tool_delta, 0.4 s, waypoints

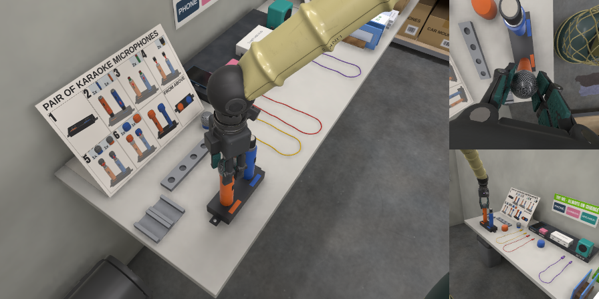R 12 628 444, -2 100 0, 49 1 -87, 40. Base. Camera 815, 1 79 62, 100 -1 0

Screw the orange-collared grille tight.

R500501503500500515461 B500500500
